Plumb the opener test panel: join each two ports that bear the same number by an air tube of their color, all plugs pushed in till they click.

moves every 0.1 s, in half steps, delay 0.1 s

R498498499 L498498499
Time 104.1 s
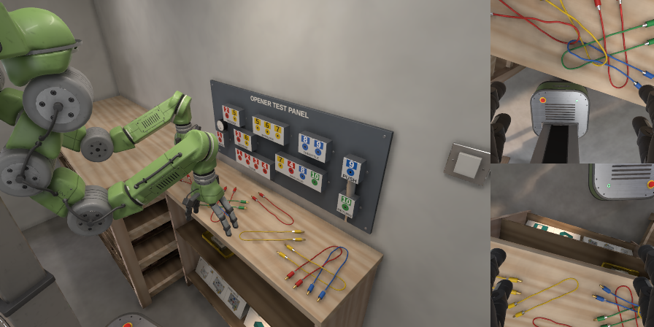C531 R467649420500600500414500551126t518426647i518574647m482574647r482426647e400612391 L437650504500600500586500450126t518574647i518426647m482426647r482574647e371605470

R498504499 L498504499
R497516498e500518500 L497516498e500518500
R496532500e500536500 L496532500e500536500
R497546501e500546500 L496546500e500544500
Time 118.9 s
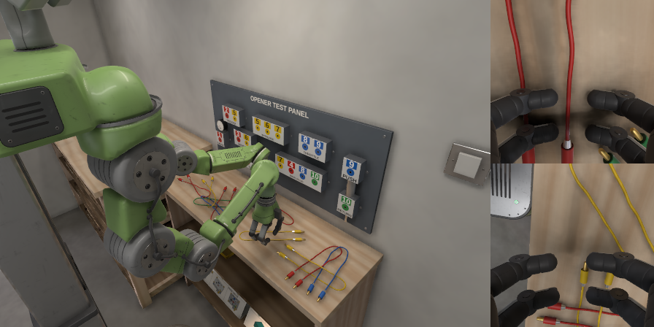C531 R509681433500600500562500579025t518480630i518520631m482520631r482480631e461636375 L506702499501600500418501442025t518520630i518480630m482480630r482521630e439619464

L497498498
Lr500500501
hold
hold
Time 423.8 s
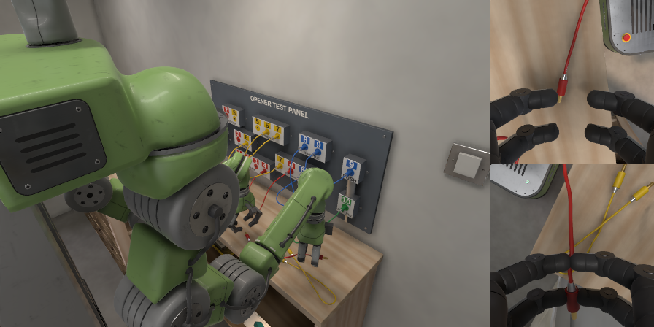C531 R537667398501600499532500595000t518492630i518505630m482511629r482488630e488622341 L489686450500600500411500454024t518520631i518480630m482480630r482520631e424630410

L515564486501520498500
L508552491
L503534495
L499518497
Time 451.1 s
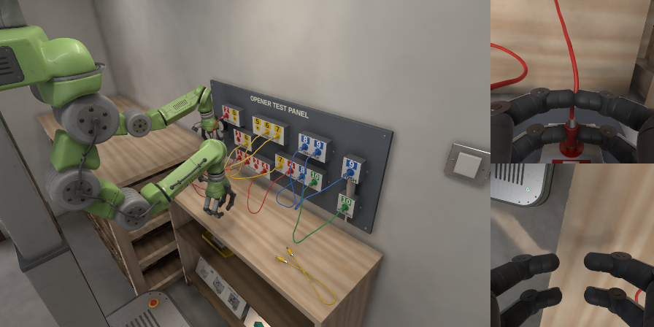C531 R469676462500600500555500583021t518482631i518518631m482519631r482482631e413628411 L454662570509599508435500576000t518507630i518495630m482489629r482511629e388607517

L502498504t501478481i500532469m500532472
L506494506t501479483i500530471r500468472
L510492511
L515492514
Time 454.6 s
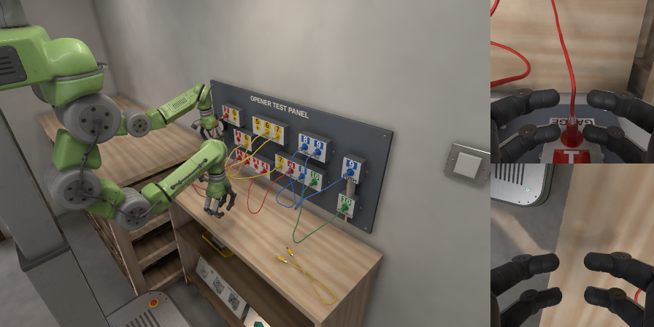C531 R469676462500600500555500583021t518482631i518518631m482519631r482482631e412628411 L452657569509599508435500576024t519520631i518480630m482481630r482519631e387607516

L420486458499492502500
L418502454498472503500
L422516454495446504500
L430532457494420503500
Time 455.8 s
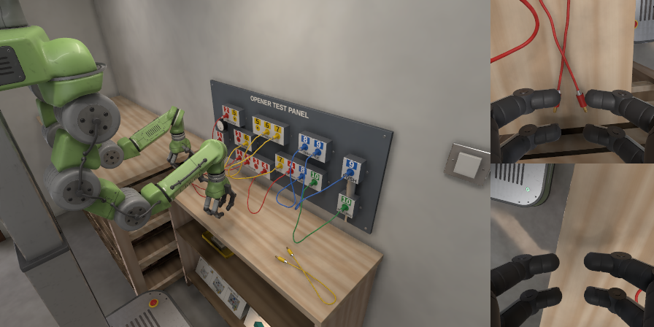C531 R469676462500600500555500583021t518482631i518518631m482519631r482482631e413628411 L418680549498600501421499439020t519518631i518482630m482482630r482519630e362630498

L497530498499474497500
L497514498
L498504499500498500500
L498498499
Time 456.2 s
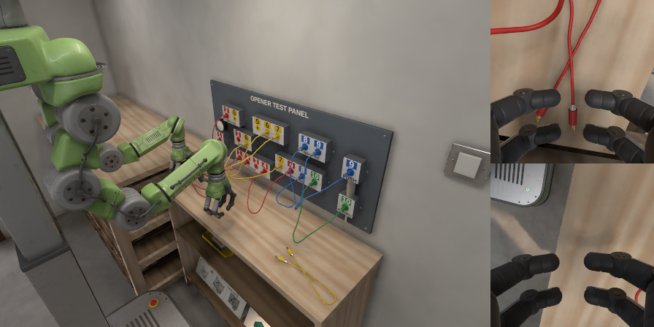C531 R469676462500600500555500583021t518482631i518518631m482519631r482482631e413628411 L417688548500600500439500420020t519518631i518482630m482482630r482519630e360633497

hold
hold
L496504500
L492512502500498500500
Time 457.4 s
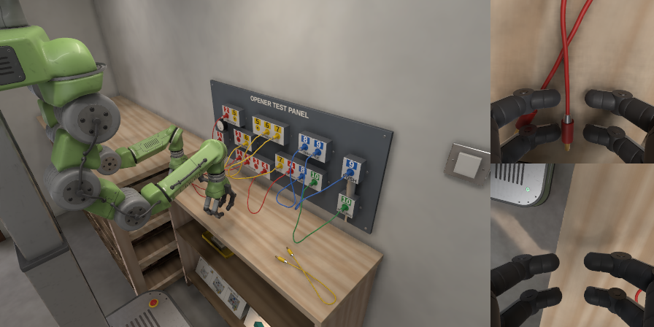C531 R469676462500600500555500583021t518482631i518518631m482519631r482482631e413628411 L413701550500600500441500419020t519518631i518482630m482482630r482519630e358635496

L491506488
L490502489
hold
L498500496
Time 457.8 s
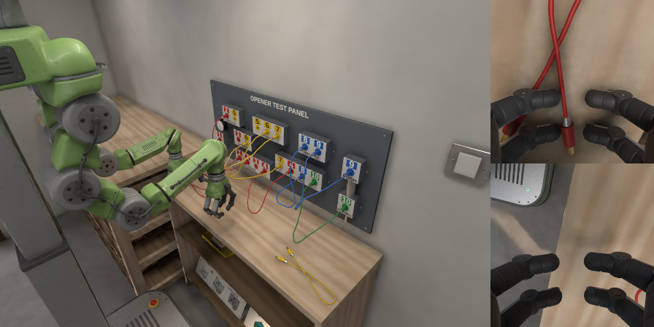C531 R469676462500600500555500583021t518482631i518518631m482519631r482482631e413628411 L411702548500600500441500419020t519518631i518482630m482482630r482519630e356636494

hold
hold
hold
hold
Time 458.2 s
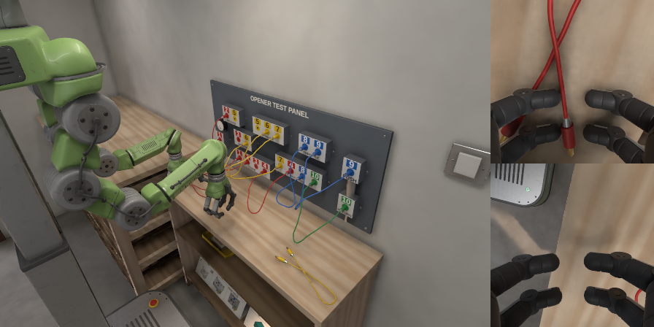C531 R469676462500600500555500583021t518482631i518518631m482519631r482482631e413628411 L411702547500600500441500419020t519518631i518482630m482482630r482519630e356636494

L500498500500492500500t500498500i500503500m500502500r500497500
L502498501500486500500t500496500i500505500m500505500r500495500
Lt500496500
Lt500496500i500505500m500505500r500495500
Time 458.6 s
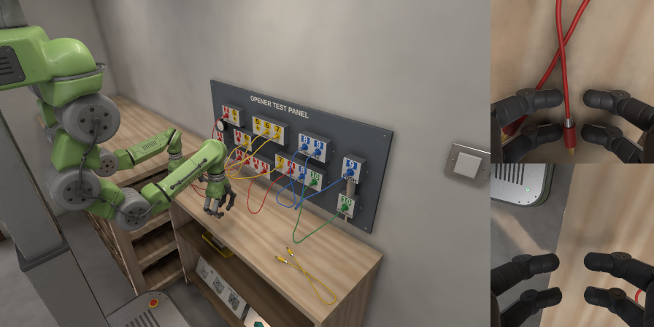C531 R469676462500600500555500583021t518482631i518518631m482519631r482482631e413628411 L412702548500600500446500416015t519516631i518485630m482485630r482516631e356636494

Lt500497500i500505500m500505500r500495500
Lt500497500i500505500m500502500r500498500
Lt500497500i500505500m500499500r500501500
Lt500496500i500505500
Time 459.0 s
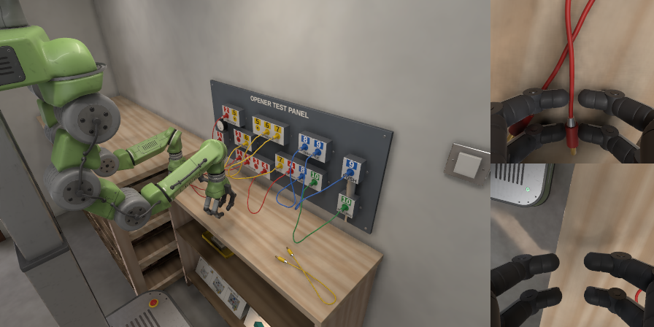C531 R469676462500600500555500583021t518482631i518518631m482519631r482482631e413628411 L412702548500600500446500416006t519512631i518490631m482487631r482513631e356636494

Lt500496500i500505500
Lt500496500i500505500
Lt500495500i500506500
Lt500495499i500506499
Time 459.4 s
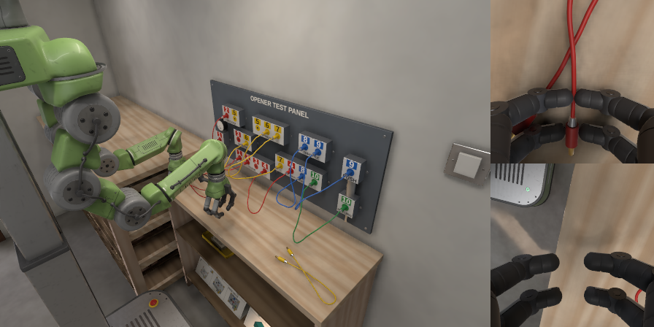C531 R469676462500600500555500583021t518482631i518518631m482519631r482482631e413628411 L412702548500600500446500416000t519509632i518493632m482486631r482514631e356636494

Lt500498497i500504497m500503498r500497498
Lt500494495i500511493m500510495r500490495
Lt500490492i500516489m500515492r500485492
Lt500489492i500517488m500515491r500484491
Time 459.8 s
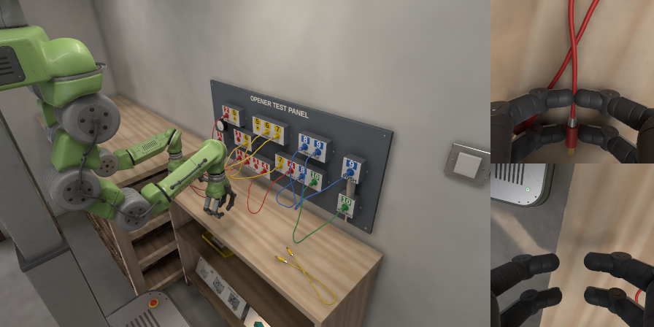C531 R469676462500600500555500583021t518482631i518518631m482519631r482482631e413628411 L412702548500600500446500416000t519508631i518494631m482488630r482512630e356636494

Lm500514492
Lr500486492
Lt500490494i500515490
hold
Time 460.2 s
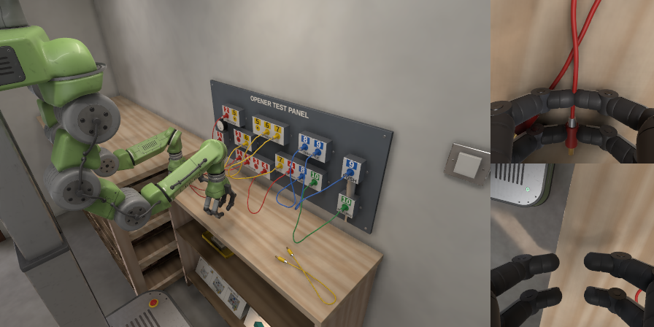C531 R469676462500600500555500583021t518482631i518518631m482519631r482482631e413628411 L412702548500600500446500416000t519507630i518495630m482489629r482511629e356636494

L499492497
L498480496
L498456492
L500428484
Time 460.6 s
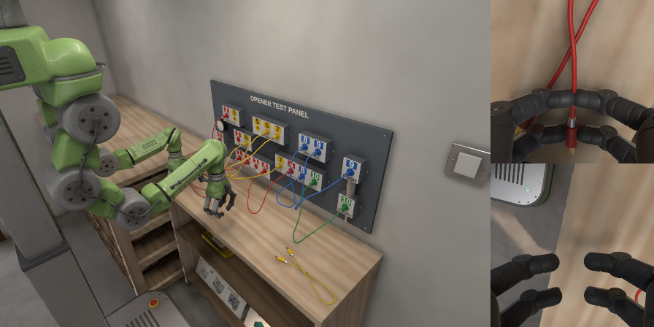C531 R469676462500600500555500583021t518482631i518518631m482519631r482482631e413628411 L412699547500600500446500416000t519506630i518496630m482489629r482511629e356636494

L508406470500504500500
L516398456499510502500
L526398444499518502500
L536406435499530502500
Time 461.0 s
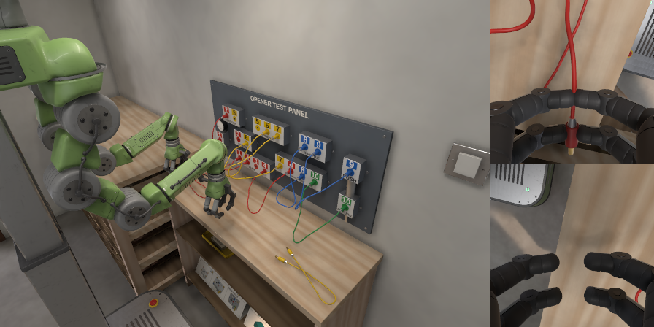C531 R469676462500600500555500583021t518482631i518518631m482519631r482482631e413628411 L414679540500600500442500419000t519506630i518496630m482489629r482511629e355633492

L546414434499538502500
L559420435497538501500
L571424439499538497500
L577428443504540493500
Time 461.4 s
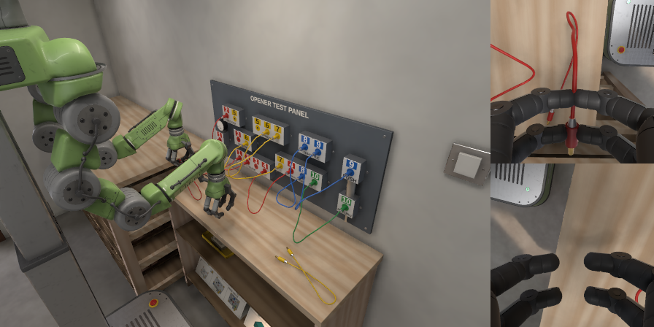C531 R469676462500600500555500583021t518482631i518518631m482519631r482482631e413628411 L425661526500600500422500437000t519506630i518496630m482489629r482511629e360625491

L582428448507540488500
L583424454508540482500
L581418462510538476500
L576410473512538472500
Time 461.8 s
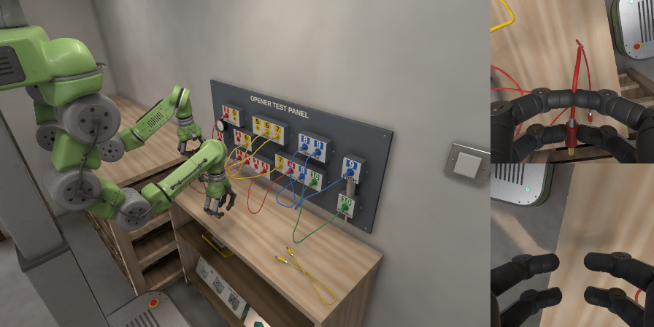C531 R469676462500600500555500583021t518482631i518518631m482519631r482482631e413628411 L444645516511599505408512463000t519506630i518496630m482489629r482511629e370618491

L566404479515538471500
L555400481516538472500
L543398481517538475500
L533396480519536476500
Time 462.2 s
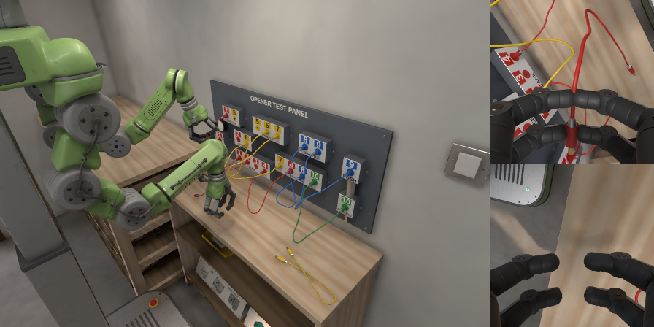C531 R469676462500600500555500583021t518482631i518518631m482519631r482482631e413628411 L457626512530595510406531489000t519506630i518496630m482489629r482511629e379613491

L521396480520534477500
L515396479520532477500
L509398480517524475500
L505404480512514472500
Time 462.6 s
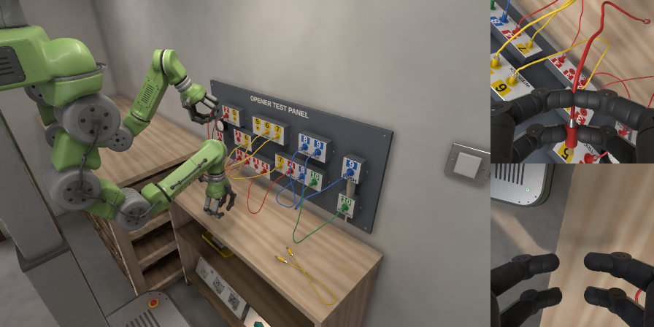C531 R469676462500600500555500583021t518482631i518518631m482519631r482482631e413628411 L464601507551585513415548522000t519506630i518496630m482489629r482511629e383607490

L501422482507508476500
L500448488505504484500
L499472495501500491500
L498488496
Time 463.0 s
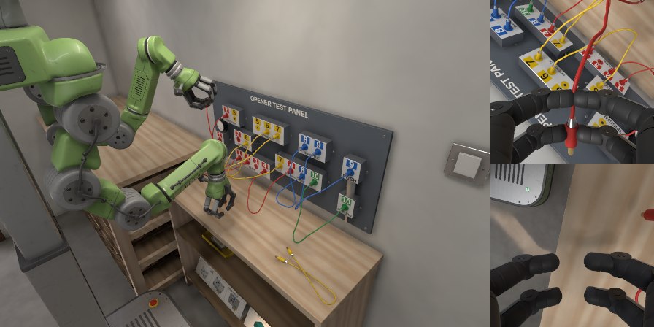C531 R469676462500600500555500583021t518482631i518518631m482519631r482482631e413628411 L466586504564576514424558529000t519506630i518496630m482489629r482511629e385604489

hold
hold
hold
hold
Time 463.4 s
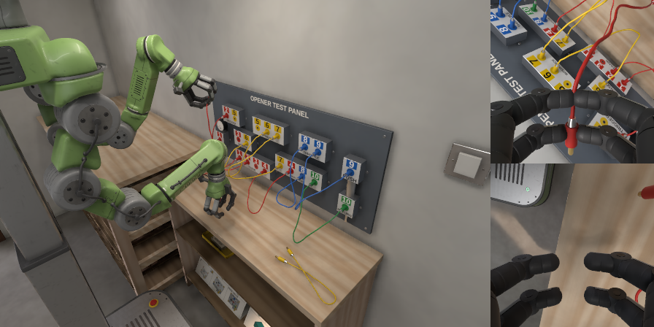C531 R469676462500600500555500583021t518482631i518518631m482519631r482482631e413628411 L466586504564575514424559528000t519506630i518496630m482489629r482511629e385604488

hold
L495498501
hold
hold
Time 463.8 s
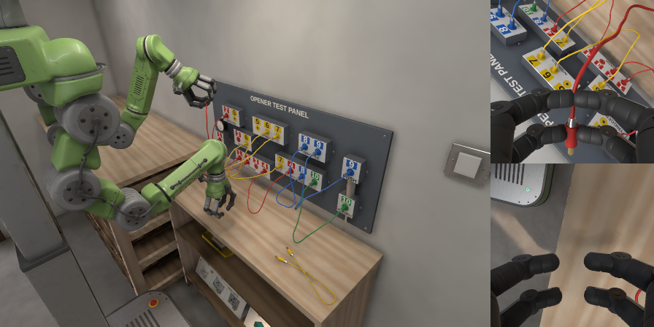C531 R469676462500600500555500583021t518482631i518518631m482519631r482482631e413628411 L465585504564575514424559528000t519506630i518496630m482489629r482511629e385604489

hold
hold
hold
hold
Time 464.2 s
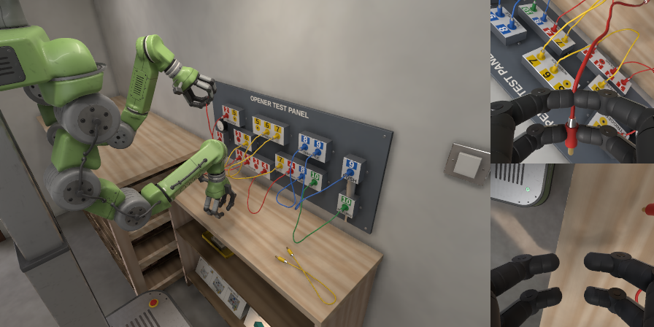C531 R469676462500600500555500583021t518482631i518518631m482519631r482482631e413628411 L465585504564575514424559528000t519506630i518496630m482489629r482511629e385604489

hold
Rt500498500i500502500m500502500r500498500
L498500499
Rr500498500 L499508497501500503500
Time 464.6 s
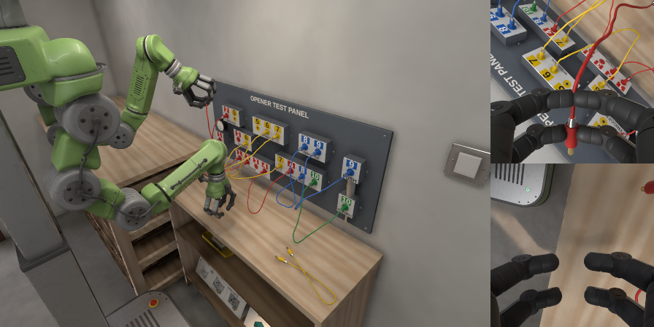C531 R469676462500600500555500583022t518481631i518519631m482519631r482481631e413628411 L465586504564575514424559528000t519506630i518496630m482489629r482511629e385604489

L498522496499500506500
L497552498495500516500
L494580503495500525500
L486602524494496529500
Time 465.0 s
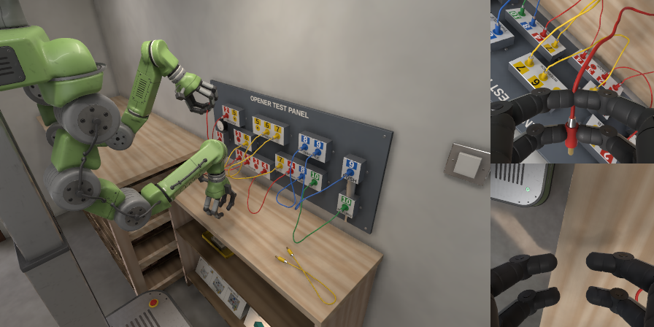C531 R469676462500600500555500583025t518480631i518520631m482521631r482480631e413628411 L465594504557581513419553527000t519506630i518496630m482489629r482511629e384605488

L473612549493488531500
L453620579493482531500
L433622598492478530500
R490502508 L410620593489476531500
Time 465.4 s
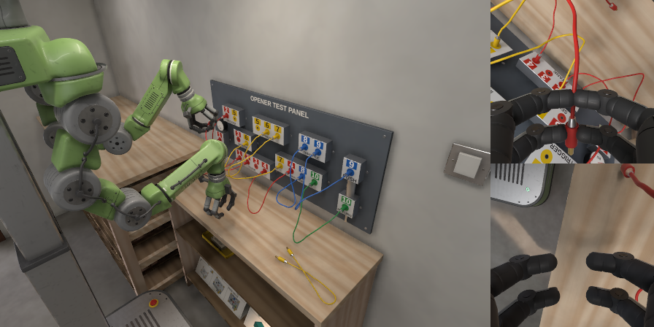C531 R469676462500600500555500583025t518480631i518520631m482521631r482480631e413628411 L457620517536592513407534516000t519506630i518496630m482489629r482511629e380611491

R483506520 L392618578488476532500
R475512539 L371618561484476535500
R469516553 L359616549482476534500
R470520563 L360612548486476527500
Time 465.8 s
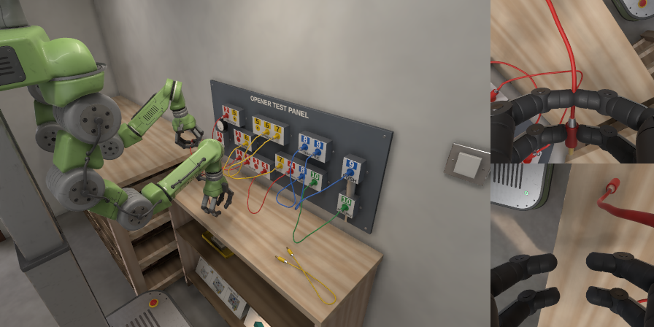C531 R465678468500600500555500583025t518480631i518520631m482521631r482480631e413629412 L432646533511599506401511496000t519506630i518496630m482489629r482511629e367618495

R479522564500500500500 L376604550490478517500
R487516550 L409576544495484509500
R493510531 L443548534500490504500
R497504512 L475520518502494501500
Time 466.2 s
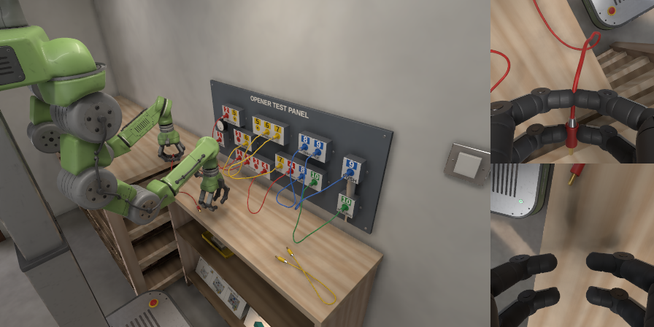C531 R461682481500600499555500583025t518480631i518520631m482521631r482480631e416630418 L408666542500600499402500482000t519506630i518496630m482489629r482511629e355625493

L494504503
hold
L499498497502500501500
hold
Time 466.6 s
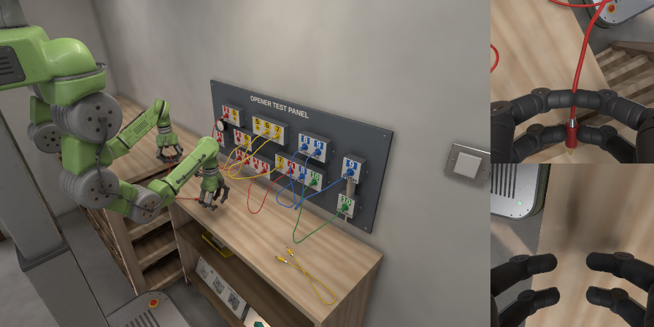C531 R461683481500600500555500583025t518480631i518520631m482521631r482480631e417630419 L407667544500600500402500480000t519506630i518496630m482489629r482511629e354627492

hold
hold
hold
hold
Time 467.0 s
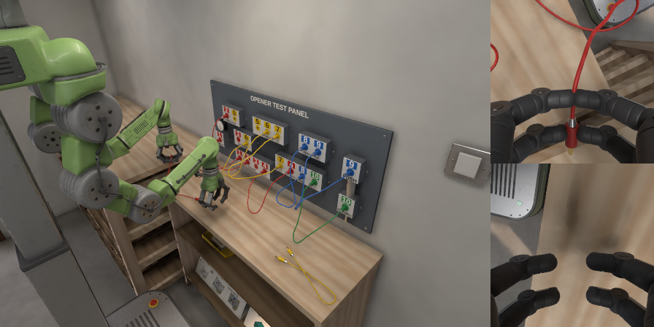C531 R461683482500600500555500583025t518480631i518520631m482521631r482480631e417630419 L407667544500600500402500480000t519506630i518496630m482489629r482511629e354627492

hold
hold
hold
hold
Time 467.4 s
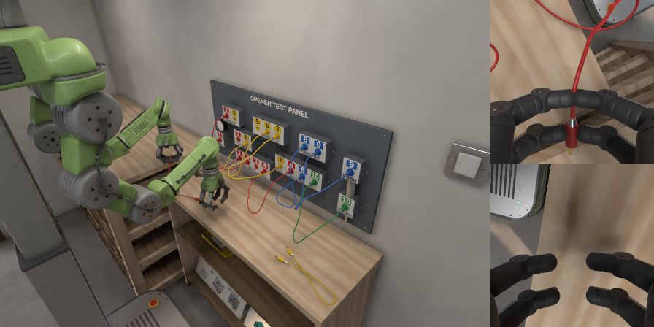C531 R461683481500600500555500583025t518480631i518520631m482521631r482480631e417630419 L407667544500600500402500480000t519506630i518496630m482489629r482511629e354627492

hold
hold
R490500506
R478502517 Li500515490
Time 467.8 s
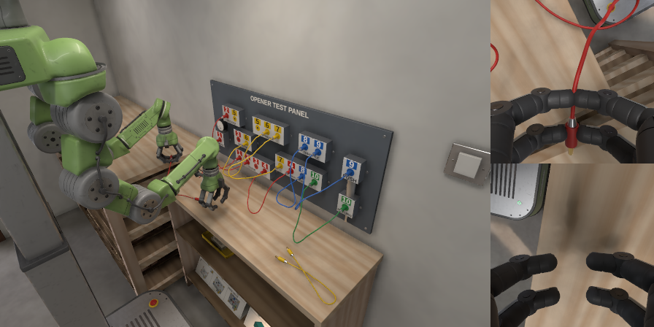C531 R461683482500600500555500583025t518480631i518520631m482521631r482480631e417630419 L407667544500600500402500480000t519506630i518496630m482489629r482511629e354627492

R460504537500496500500
R443506553500492500500
R433508563500488500500
R426508570502486501500
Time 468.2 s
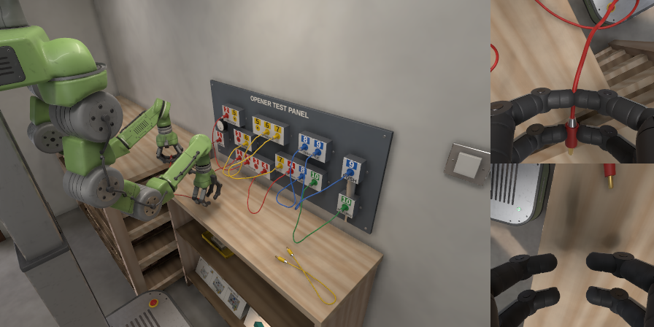C531 R451684491500600500552500585025t518480631i518520631m482521631r482480631e416631422 L407667544500600500402500480000t519506630i518496630m482489629r482511629e354627492

R429510574502486501500
R430510575502486501500
R435510571502486501500
R445508563502488501500
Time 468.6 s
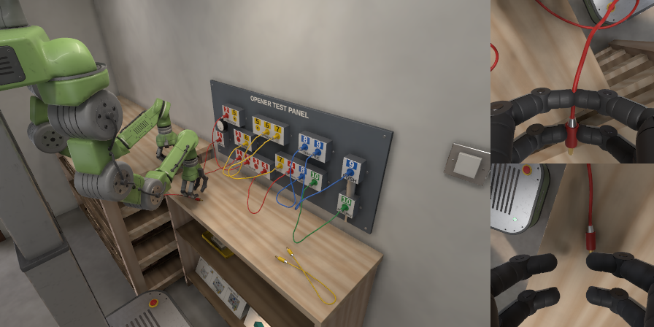C531 R436687507500600499543500590025t518480631i518520631m482521631r482480631e416630432 L407667544500600500402500480000t519506630i518496630m482489629r482511629e354627492

R459506546502492501500
R477502528
R489500510
R497498501
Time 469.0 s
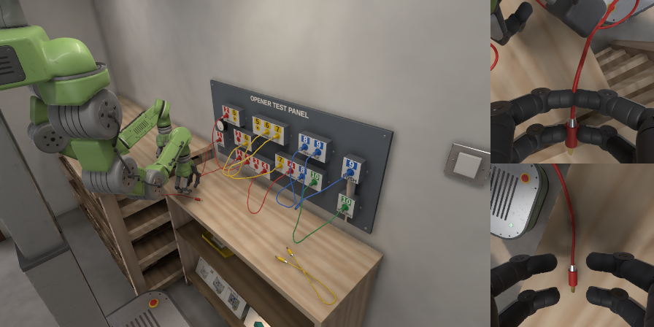C531 R428688517500600500538500592025t518480631i518520631m482521631r482480631e414628441 L406667544500600500402500480000t519506630i518496630m482489629r482511629e354627492

hold
hold
hold
hold
R502506497
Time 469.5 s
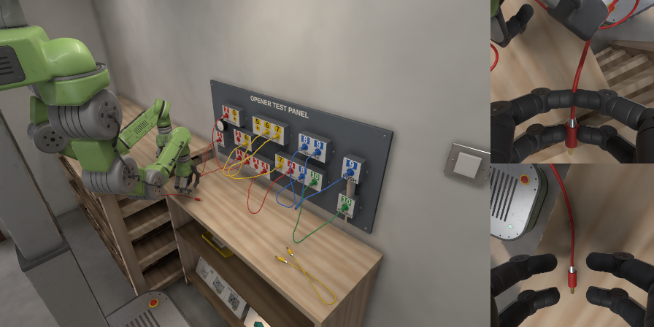C531 R428688516500600500538500592025t518480631i518520631m482521631r482480631e414628441 L407667544500600500402500480000t519506630i518496630m482489629r482511629e354627492

R505514496
R510526494500502500500
R514538492
R512546491
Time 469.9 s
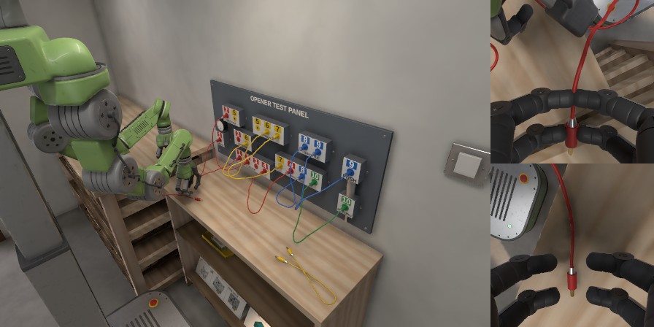C531 R429691516500600500539500592025t518480631i518520631m482521631r482480631e415629440 L406667544500600500402500480000t519506630i518496630m482489629r482511629e354627492

R509544493
R503532495
R499520497
hold
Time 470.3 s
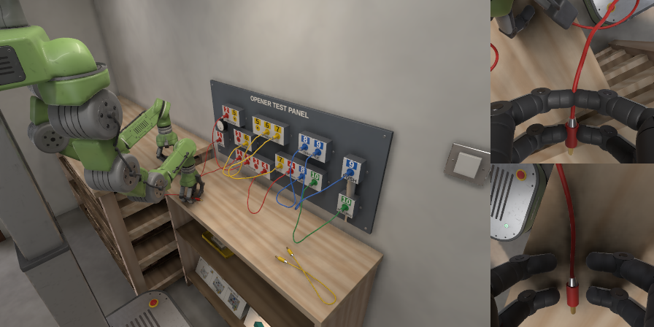C531 R431701515500600500539501592025t518480631i518520631m482521631r482480631e415630440 L407667544500600500402500480000t519506630i518496630m482489629r482511629e354627492

R499502497
hold
hold
R499500497500502500500t500506500i500495500m500495500r500505500
hold
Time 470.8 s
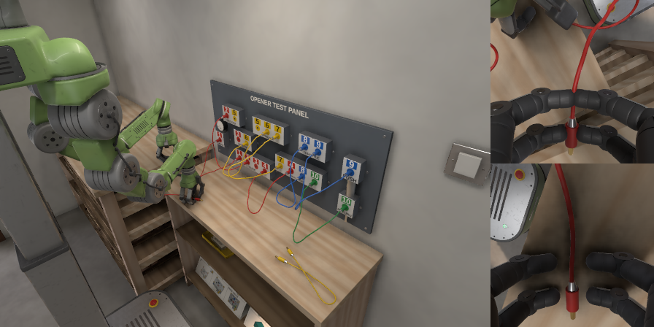C531 R431702515500600500539500592025t518480631i518520631m482521631r482480631e415631440 L406667544500600500402500480000t519506630i518496630m482489629r482511629e354627492

Ri500495500m500495500r500505500
Rt500503500i500495500m500495500r500505500
Ri500495500m500495500r500505500
Rt500502500i500495500m500495500r500505500
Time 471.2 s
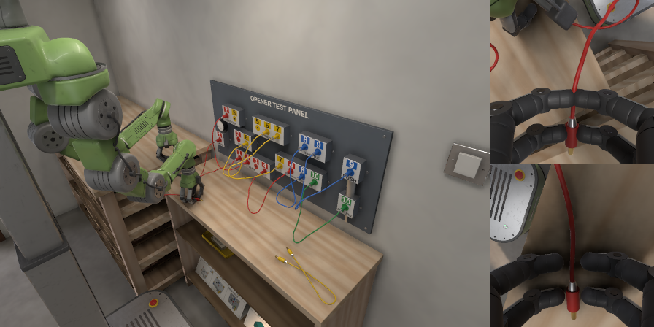C531 R431702515500600500540500592013t518486631i518515630m482515630r482485631e415631440 L407667544500600500402500480000t519506630i518496630m482489629r482511629e354627492

Rt500503500i500495500m500499500r500501500
Rt500504500i500495500m500501500
Rt500504500i500495500r500500499
Rt500504500i500495500
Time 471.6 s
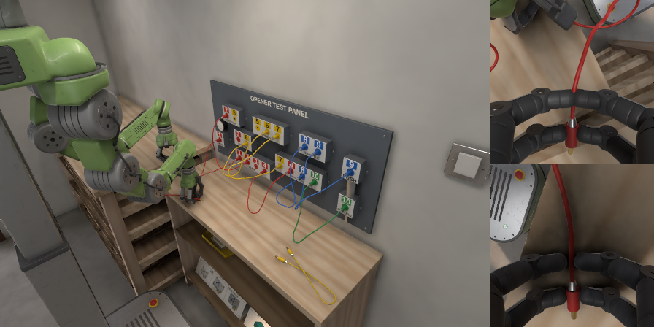C531 R431702515500600500540500592004t518489631i518509631m482513631r482487631e415631440 L406667544500600500402500480000t519506630i518496630m482489629r482511629e354627492

Rt500504500i500495500
Rt500504500i500494500
Rt500502499i500497499
Rt500504497i500493496m500493497r500506498
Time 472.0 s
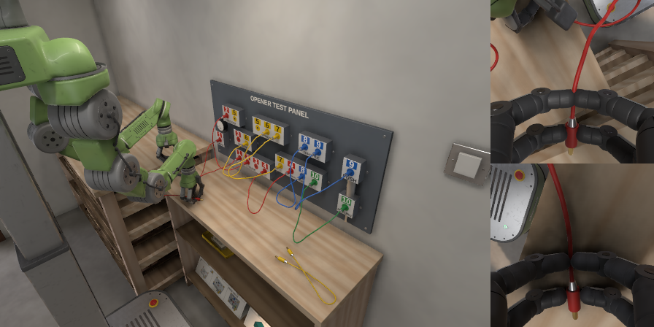C531 R431701515500600500540500592000t518491632i518507632m482514631r482487630e415631440 L406667544500600500402500480000t519506630i518496630m482489629r482511629e354627492

Rt500508494i500488491m500487493r500512494
Rt500511492i500484488m500484490r500516490
Ri500484489m500485491r500515491
Rm500486492
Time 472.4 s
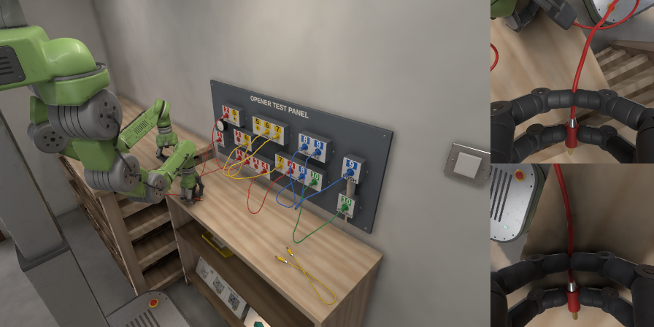C531 R431702515500600500540500592000t518493630i518505630m482512629r482489630e415631440 L407667544500600500402500480000t519506630i518496630m482489629r482511629e354627492

R499496497t500508495i500486491r500514492 L499498497500502500500
R500484496500496500500 L503498499501506498500
R501466494500492500500 L505496499503510499500
R505436491501482498500 L507496500503512499500
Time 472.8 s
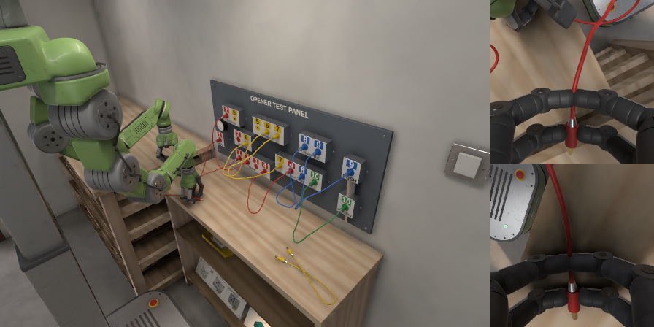C531 R431701515500600500539500592000t518494629i518504629m482512629r482489629e415631440 L407667544500600500402500482000t519506630i518496630m482489629r482511629e354627492

R508412486499470497500 L507496500503514499500
R512398479499458495500 L511494502503518499500
R515392474498448492500 L517492503504524498500
R523392472497442489500 L521490503505530496500
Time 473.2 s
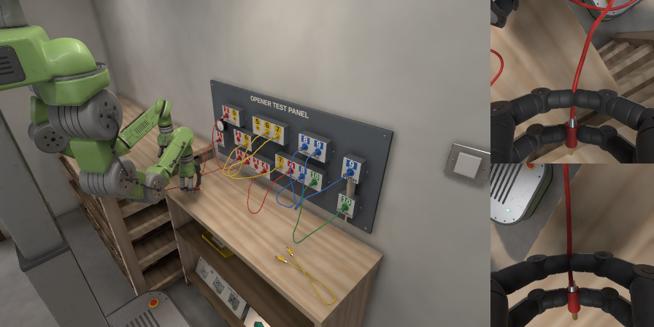C531 R433683512502600501518499598000t518494629i518504629m482512629r482489629e415628437 L409667545500600502400501493000t519506630i518496630m482489629r482511629e355627493

R531396472499438490500 L521488503505532496500
R539400477500436493500 L523488504505532496500
R551404481500436493500 L524486503505532496500
R563410488500436493500 L527486502503532495500
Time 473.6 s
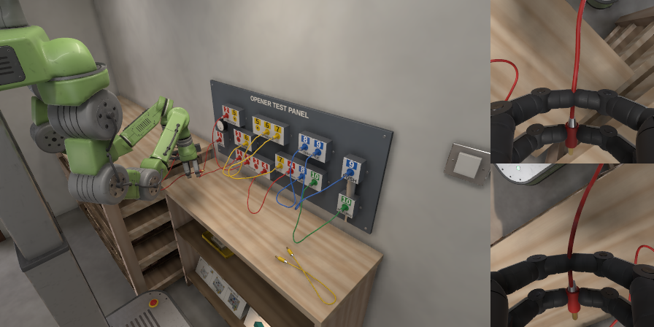C531 R440661507509600504473499596000t518494630i518504629m482512629r482489629e415622433 L414665546504600504401503516000t519506630i518496630m482489629r482511629e357626494

R572420496500434496500 L528484500503534495500
R584438510498436499500 L527482497503534495500
R592460524497440501500 L527482497503532495500
R593488536494448503500 L525482496503532495500
